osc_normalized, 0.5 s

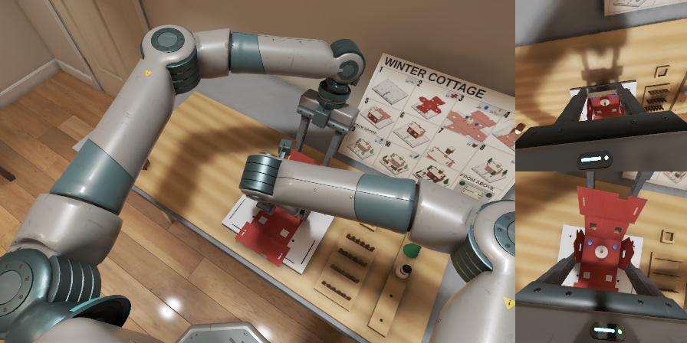R 497 159 82, 34 5 -94, 16 -99 1, 112. L 637 180 117, -26 -4 -96, 15 -99 0, 70. Base. Camera 212 -34 759, 39 38 -84, 67 -74 -2

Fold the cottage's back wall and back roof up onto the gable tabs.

[0.000, 0.000, 0.000, 0.000, 0.000, 0.000, -0.75, -0.185, -0.027, 0.093, -0.005, -0.012, 0.000, -0.09, 0.000, 0.000, 0.000]
